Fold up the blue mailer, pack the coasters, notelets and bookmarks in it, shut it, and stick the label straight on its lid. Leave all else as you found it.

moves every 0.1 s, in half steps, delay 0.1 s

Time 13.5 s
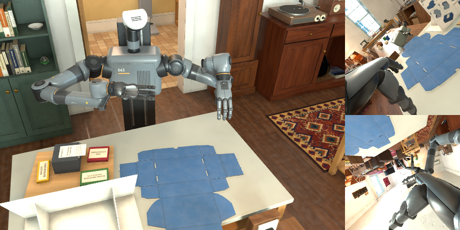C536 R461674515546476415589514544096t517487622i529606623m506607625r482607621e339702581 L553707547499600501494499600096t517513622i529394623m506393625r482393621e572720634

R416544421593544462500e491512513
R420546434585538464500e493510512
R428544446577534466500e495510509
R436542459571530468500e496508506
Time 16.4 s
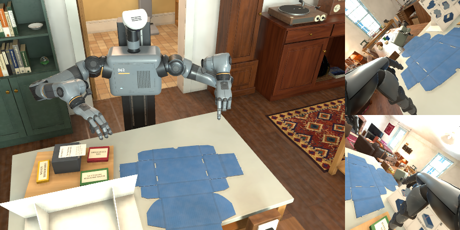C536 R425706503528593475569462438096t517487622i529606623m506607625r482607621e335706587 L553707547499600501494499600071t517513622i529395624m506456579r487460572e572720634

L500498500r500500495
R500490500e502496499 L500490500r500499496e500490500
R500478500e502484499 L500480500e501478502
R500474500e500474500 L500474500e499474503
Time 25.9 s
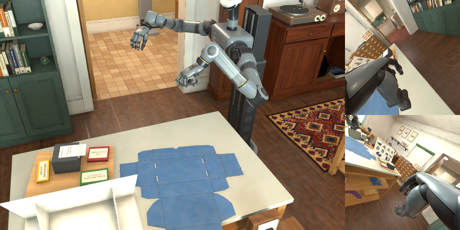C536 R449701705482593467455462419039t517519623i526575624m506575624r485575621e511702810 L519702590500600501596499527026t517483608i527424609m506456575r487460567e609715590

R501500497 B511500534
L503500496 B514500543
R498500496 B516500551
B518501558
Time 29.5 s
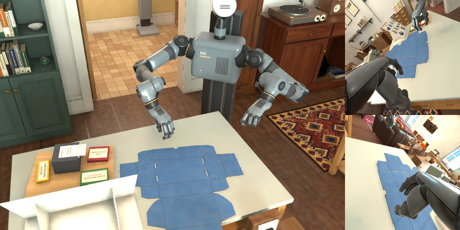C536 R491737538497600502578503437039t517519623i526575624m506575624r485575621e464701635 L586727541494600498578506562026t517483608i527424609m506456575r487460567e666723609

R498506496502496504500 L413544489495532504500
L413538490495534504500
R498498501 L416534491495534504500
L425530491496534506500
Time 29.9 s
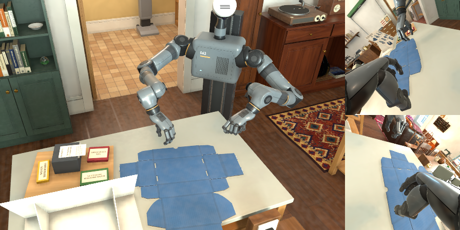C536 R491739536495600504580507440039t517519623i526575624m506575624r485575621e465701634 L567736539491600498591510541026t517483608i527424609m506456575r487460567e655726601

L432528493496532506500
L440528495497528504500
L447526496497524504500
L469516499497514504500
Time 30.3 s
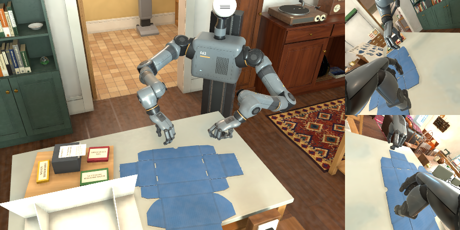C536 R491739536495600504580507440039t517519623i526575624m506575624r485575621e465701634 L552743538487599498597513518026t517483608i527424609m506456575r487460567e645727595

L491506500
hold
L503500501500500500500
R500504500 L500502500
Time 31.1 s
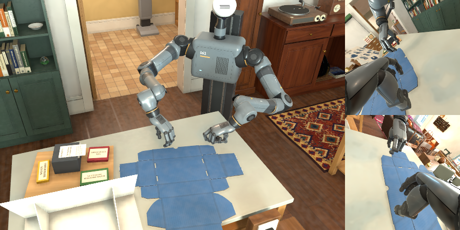C536 R491746536495600504580507440039t517519623i526575624m506575624r485575621e467704634 L550750537486599498598514514026t517483608i527424609m506456575r487460567e644730597

R501540497 L496532497
R500530500 L497520499
R498524501 L498518501
R498520501 L498516501
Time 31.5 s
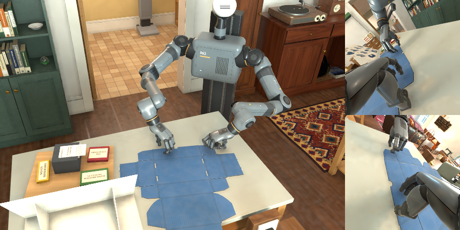C536 R491754535495600504580507441039t517519623i526575624m506575624r485575621e468707633 L549757536486599498598514514026t517483608i527424609m506456575r487460567e643732598

R500512500 L497508499
R498512501501500502500
Ri500501501
hold
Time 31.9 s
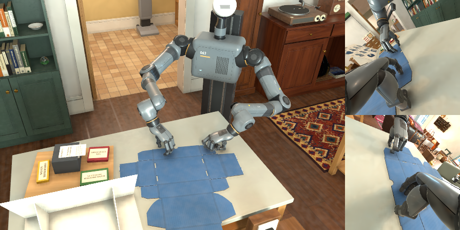C536 R491755535495600503580506441038t517519623i526573624m506575624r485575621e468707633 L549758537486599498598514514026t517483607i527424609m506456575r487460567e643732598

hold
R498516501i500502501 L492504497
R496520502i500503501 L486506498
R496522502 L483506497
L485506496
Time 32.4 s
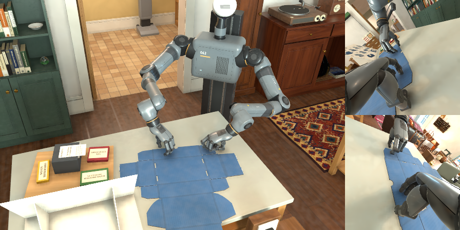C536 R491755535496600503580505441038t517519623i526573624m506575624r485575621e468708633 L547758537486599498598514514026t517483607i527424609m506456575r487460567e641732597

Ri500504501 L487506495
Ri500505501 L488506494
L491502495
L494498496
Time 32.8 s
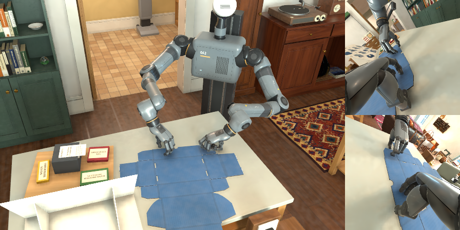C536 R491755535496600503580505441038t517519623i526573624m506575624r485575621e468708633 L545758536486599498598514514027t517484608i527424609m506456575r487460567e640732596

Ri501506501 L496492497
L496488497
Ri501507501 L494486496
L492486497
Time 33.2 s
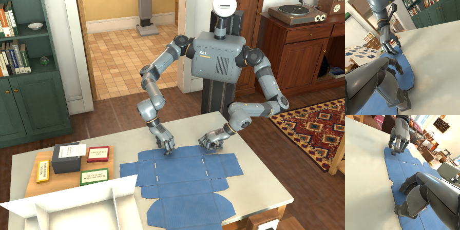C536 R491755535496600503580505441038t517519623i526573624m506575624r485575621e468708633 L545756536486599498598514514027t517484608i527424609m506456575r487460567e640732596

Ri501507501 L491484495
L488482494
Ri501508501 L487480495t500498499
L482482495
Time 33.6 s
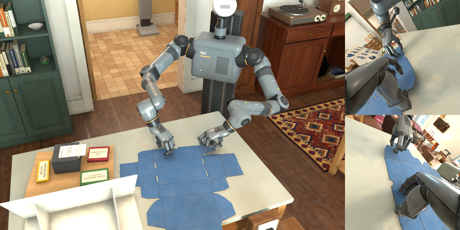C536 R491755535496600503580505441038t517519623i526573624m506575624r485575621e468708633 L543752536486599498598514514028t518485608i527424609m506456575r487460567e639730594

L480482494t499497499
Ri501509501 L478484495
L473488495t499496499
L473492495
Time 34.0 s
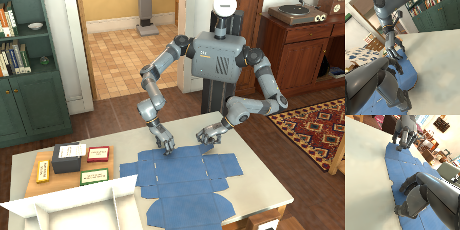C536 R491755535495600503580505441039t517519623i526574624m506575624r485575621e468708633 L540746535486599497598514514028t517485608i527424609m506456575r487460567e636728592

Ri501509502 L480500494
Lt500496499
Ri501509502
hold
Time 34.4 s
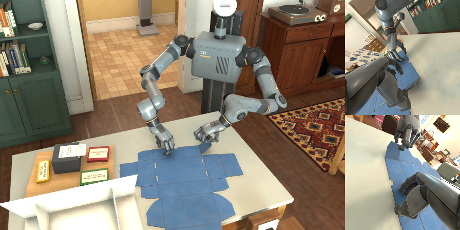C536 R491755535495600503580505440039t517519623i526574625m506575624r485575621e468708633 L539745535487599497598514514026t517483607i527424609m506456575r487460567e634727591

Ri501510501 Lt500497500
Rt500499500 L496516497501500502500
L515516499500500509500
R500522500i501511500 L535518503499500516500
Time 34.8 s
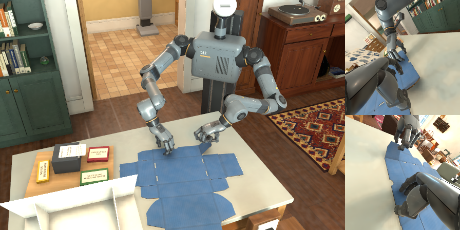C536 R491755535496600503580505441039t517519623i526574625m506575624r485575621e468708633 L540746536484599497598516514025t517482607i527424609m506456575r487460567e636728592

R498510501 L545518507498500519500t501499500
R499498498 L547520506498500519500t500502501
R501484497 L534530506498500519500
R502474499501502502500i500501500 L520536504499500516500
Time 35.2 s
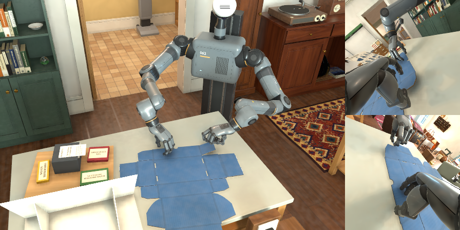C536 R491754535495600504580506441044t517518623i527584625m506575624r485575621e468707633 L548750537470595495594531514025t517482608i527424609m506456575r487460567e646735601

R502474504495510498500i499493499e477492517 L504534503t500501500
R503482505488522494500i499491499 L491526500499500503500
R502490508485528492500 L478516500
R504490509483528488500 L470506497
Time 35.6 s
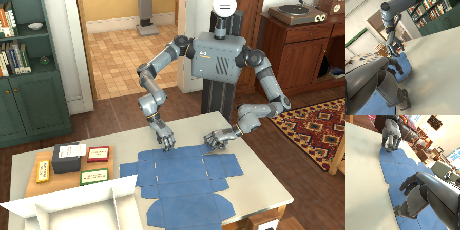C536 R492749536499600496569497428041t517518623i526576624m506575624r485575621e462708639 L546756537466594495593534514026t517483608i527424609m506456575r487460567e645737604

R509490509483528488500 L469500495
R511492508484528490500 L470494497
R511492510482530491500 L479480497
R513494509482530491500 L488462497500500500500
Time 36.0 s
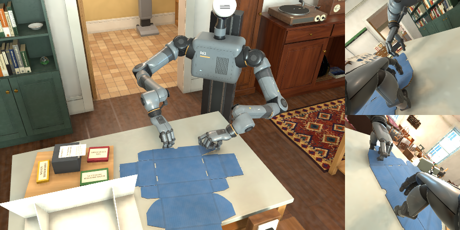C536 R494747537504599484553484417040t517518623i526575624m506575624r485575621e456713650 L541754536466594495593534514026t517483608i527424609m506456575r487460567e641737601

R513494509484528490500 L491454500
R513494509484528490500 L490454498
R514498511484528490500 L490456498
R516500510484528490500 L491456500
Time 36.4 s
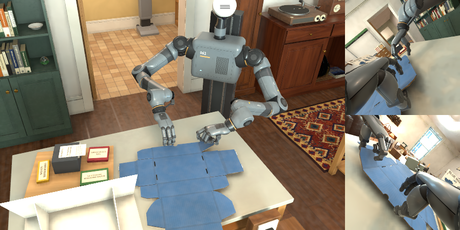C536 R497746539506595471532470410040t517518623i526575624m506575624r485575621e455721657 L538744536466594495593534514026t517483608i527424609m506456575r487460567e639734597

R516500510481528489500 L496474500
R516502510480526490500 Lt501501500
R527512516476516492500 L500500500
R539522521469504495500
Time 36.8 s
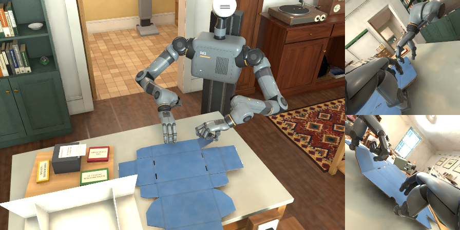C536 R503746541508587452513452413040t517518623i526575624m506575624r485575621e461735664 L538741536466594495593534514027t518484608i527424609m506456575r487460567e639733596

R542530527465500497500
R541532525467500496500
R525524515481500498500 Lt499499499
hold
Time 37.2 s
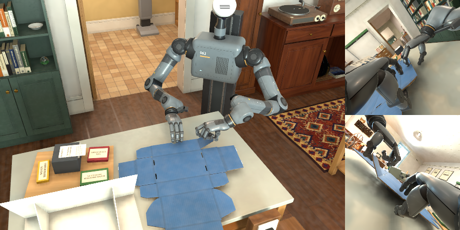C536 R509750545509577437511436424040t517518623i526575624m506575624r485575621e473749675 L538741536466594495593534514027t518484607i527424609m506456575r487460567e639733596

hold
hold
hold
R504500485
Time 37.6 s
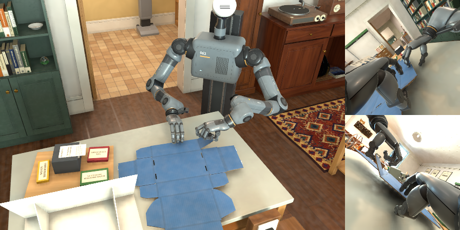C536 R509751545509577437511436424040t517518623i526575624m506575624r485575621e473749675 L538741536466594495593534514026t517483607i527424609m506456575r487460567e639733596

R506500471
R505502464
R505502464 Lt500500501
R506502466
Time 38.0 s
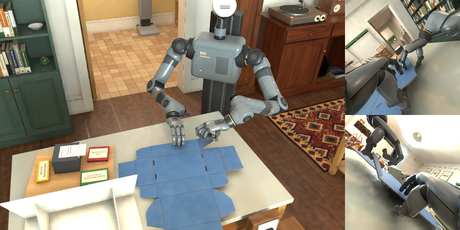C536 R510751537509577437511436424040t517518623i526575624m506575624r485575621e475749668 L538741536466594495593534514026t517483607i527424609m506456575r487460567e639733596

R503500470 L501502502
R502500481 L507516501
R502500495 L514528502
L520532504
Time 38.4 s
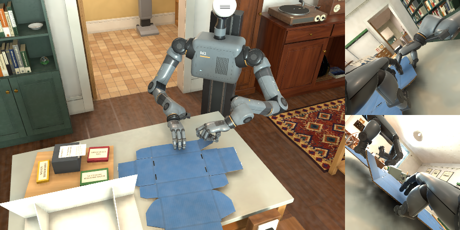C536 R511751533509577437511436424040t517518623i526575624m506575624r485575621e476748664 L540745536466594495593534514026t517483608i527424609m506456575r487460567e640734597

L524530504
L533520504501498497500
L540510505501496497500
L543502502500496496500
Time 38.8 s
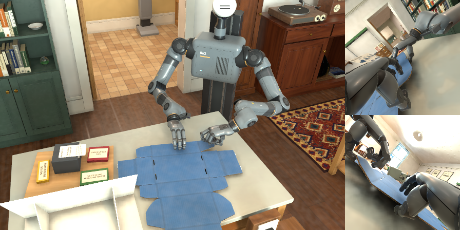C536 R511751533509577437511436424041t517518623i526575624m506575624r485575621e476748665 L546749537467594495593533515026t517483608i527424609m506456575r487460567e645735601

L539496493501494493500
L521488465505484487500
Rt500501500 L500484440507476483500
L483484422507472481500
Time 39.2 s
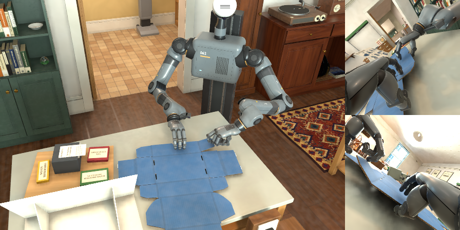C536 R511751533509577437511436424041t517518623i526575624m506575624r485575621e476748664 L552747530476597494593524527026t517483608i527424609m506456575r487460567e645731598

Rt500501500 L473490415505472482500
Rt500501501 L471498421506474484500
L469510431505478487500
L467522436503482488500
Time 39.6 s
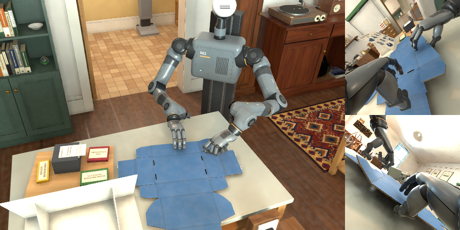C536 R511751533509577437511436424040t517518624i526575624m506575624r485575621e477748665 L546747512490599496589511545026t517483608i527424609m506456575r487460567e631724587

L467528440504482489500
L467534445506480488500
L470538450506480488500
L479534470501486493500
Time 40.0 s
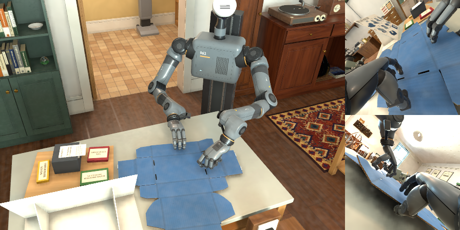C536 R511751533509577437511436424040t517519624i526575624m506575624r485575621e476748665 L539754500499600501582500557026t517483608i527424609m506456575r487460567e614718582

Rt499501499 L491528491
Rt499500499 L500526500
L501526502500500500500
L501522502t500501500
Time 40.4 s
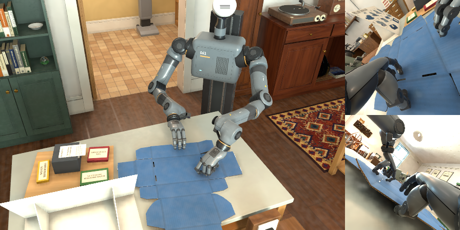C536 R511751533509577437511436424041t516518624i526575624m506575624r485575621e477748665 L538758499500600500581500559026t517483607i527424608m506456575r487460567e612718583

hold
Rt501502500
R499500498500500500500 Li500500501
hold
R498498496502500499500t501501500i500501500r500499500 Lt500501501
R490492483514496502500t500505499i500499500m500499500r500495500 Li500499502
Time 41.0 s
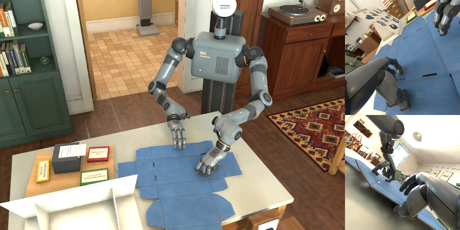C536 R511751533510577437511436424041t517517624i526575624m506575624r485575621e476748664 L538758499500600500581501559026t517483607i527424608m506456575r487460567e612718583

R478482468527494505500t500509499i500496500m500498500
R483468464531496505500t501513498i500494499m500497499e442408435 L503520501
R496460464527498505500t501513498e466416434
R507460459522500505500t500499500i500503500m500502500r500504500 Lt499503502
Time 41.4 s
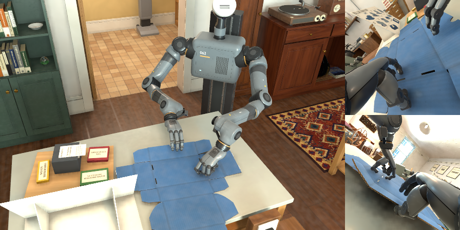C536 R508747528509587451515451414035t517521623i526571624m506572624r485570621e466731652 L538758499499600499580501559025t518482607i527424609m506456575r487460567e612718583

R512468452521500503500i500504501m500503501
R514480445521500503500t500497501 Li500500502
R513488443520500504500 L505522502t499504501
R513498443517500503500t501507500r500501500
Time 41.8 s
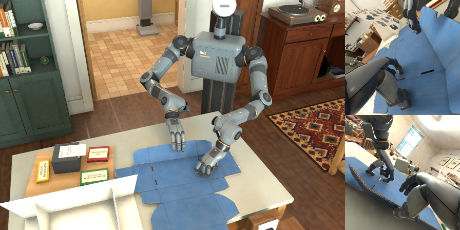C536 R509742519506594466517466408047t516511624i526574624m506575625r485574621e470719637 L538758499499600500580501559026t518482608i527423609m506456575r487460567e612718583

R512508446514500502500t501510500
R509520449510500502500t501511500 Li500501501
R507530455505500502500t501512499 L504518503t500499500i500503500
R507544459500500500500t501514499 Lt501496500i500504499m500500498r500500498
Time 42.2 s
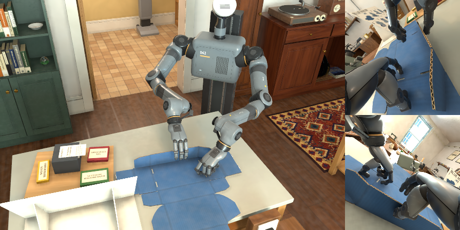C536 R512743508505597475518475405046t516512624i526574624m506575625r485575621e480712627 L539758499499600499580501560028t517485608i527424609m506456575r487460567e612719583

R506550466495500498500t502513499 Lt501494499i500505498m500500497r500500497
R503536479493500499500t502512499 Li500502500
Rt503510499 L498514501t501499500m500500497r500500497
R502510495 Lt501501501i500498501m500500497r500500497
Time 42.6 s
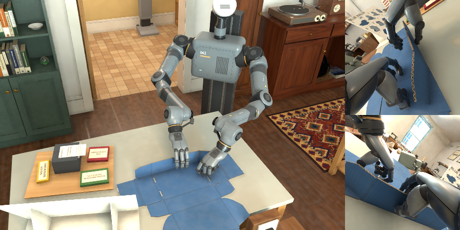C536 R512749503505596473518473405038t515520623i526574624m506575625r485575621e485713626 L539759499500600500580500559020t517480606i526429608m506456572r487460564e612718583

Li500497501m500500497
Rt503506499 Lr500499499
Rt503505500 Lt500502501i500497501m500500501r500499501
Li500497501
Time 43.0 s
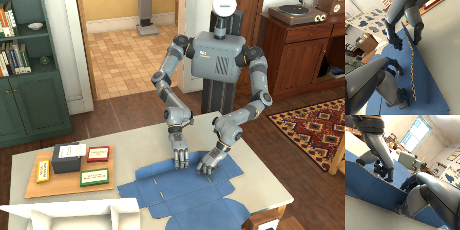C536 R512749503505596473518473406037t516521623i526574624m506575625r485575621e485713626 L539759499500600500581500559021t517480606i526428608m506456569r487459562e612718583

Lt501503501m500500502r500500502
Rt503504500 Li500497501m500500502
Lr500500502
Lm500500502
Rt503503500
hold
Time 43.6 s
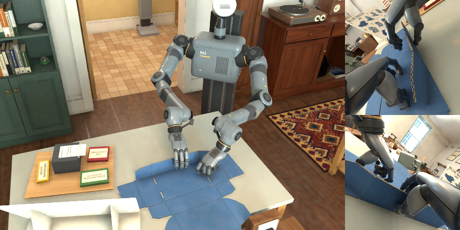C536 R512749503505596473518472406038t517520624i526574624m506575625r485575621e485713626 L538759499500600500581500559023t517481607i526427608m506456573r487459565e612718583

hold
Lr500501501
Rt502503499
hold
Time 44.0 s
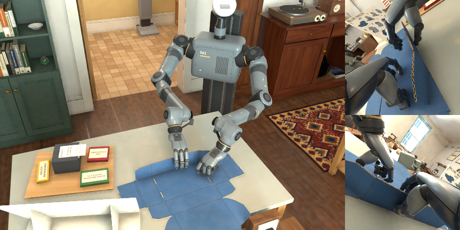C536 R512749503505596473518472406039t517519624i526574624m506575625r485575621e485713626 L538759499500600500581500559023t517481607i526427608m506456573r487460566e612718583

hold
R505508497t502504500
R504506500502500499500
R502490508512502501500
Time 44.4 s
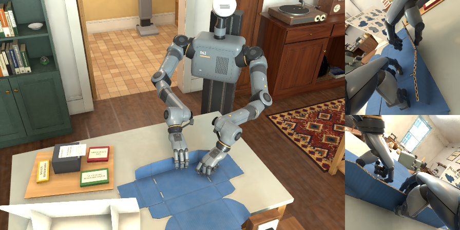C536 R512749504505597475518475405041t517518623i526574624m506575625r485575621e485713626 L538759499500600500581500559023t517481607i526427608m506456573r487460566e612718583

R501474520521502503500t502505500
R498470532521500503500t502506500
R491476542517500503500
R484490545521500503500
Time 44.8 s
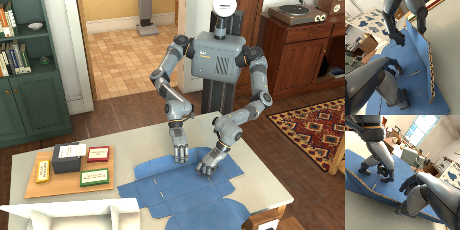C536 R511744512502599489518489402037t519522624i526574624m506575625r485575621e481710626 L539759499500600500581500559023t517481607i526426608m506456573r487460566e612718583

R479500543527500505500
R476506543527500505500t499500499e482484504
R478510542524500504500t498497500e481484502
R483508526517500503500t498496500e490488503
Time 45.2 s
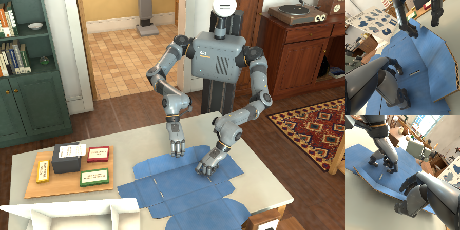C536 R506744521499600506518506402036t518522623i526574624m506575625r485575621e477707627 L539759499500600500581500559023t517481607i526426608m506456573r487460566e612718583

Re500496500
hold
hold
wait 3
R498504496
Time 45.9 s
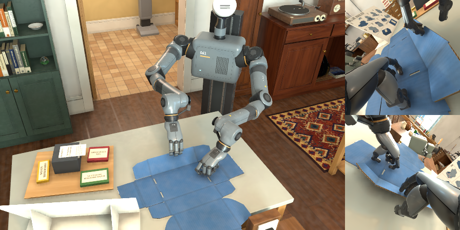C536 R506745522498600509518509402039t517519623i526574624m506575625r485575621e477706627 L538759499500600500581500559023t517481607i526427608m506456573r487460566e612718583

hold
hold
hold
Rt500505500i500496500m500495500r500495500 L498494501
R499502498497500499500 L498474501
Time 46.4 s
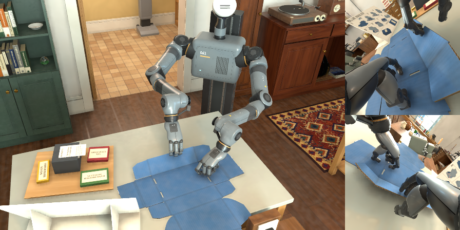C536 R505745521498600508518509402035t517521624i526573625m506573625r485573621e477706627 L538758499500600500581500559025t517482607i527425608m506456573r487460566e612718583

R500504496487496495500i500496500m500495500r500495500 L504452509i500498501m500500502r500500501
R501504493476490492500t500504500i500496500m500501500r500495500 L513440523t500501500
R503504492470488492500t500504500i500496500r500495500 L524432537
R503504492470490492500i500496500r500495500 L535430550
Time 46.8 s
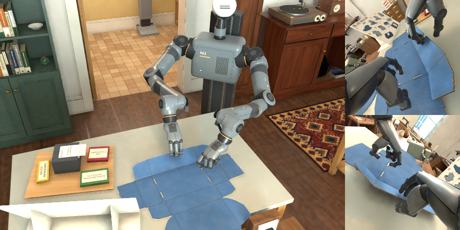C536 R506746519503600493524493403028t517526624i525568625m506572625r486567621e473711632 L541746503500600500581500559026t517483607i527424609m506456575r487460566e618718582

R505508491469490490500t500504500i500496500r500494500 L538428557
R504508489469488490500t500504500i500496500r500494500 L536432556
R502506490469488490500i500496500r500494500 L521458534
R502506490469488490500t500504500i500496500r501494500 L506488513
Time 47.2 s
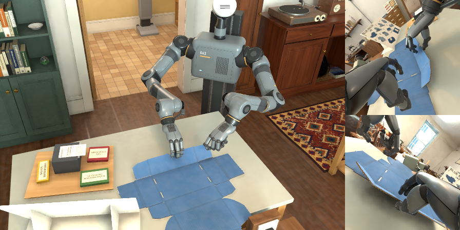C536 R507747517511595470531468410022t517530624i525563625m506573625r486560621e469719638 L548733514500600499581500559027t517483607i527424609m506456575r487460567e629718584

R501512488471490490500t500504500i500495500r501494500
R501510488473490491500t500504500i500495500r501494500
R500504496482494495500t500505500i500495500r500495500
R500500500t500499500i500495500
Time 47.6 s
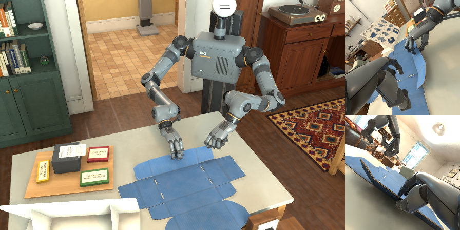C536 R508748514519587454534450420015t517534624i524558625m506573625r487553621e469723641 L548733514500600500581500559027t517483607i527424609m506456575r487460567e629718584

Rt500499500i500495500
Ri500495500
Rt500510497i500496498m500497499r499507500
Rt502523492i499490495m500493498r499506500
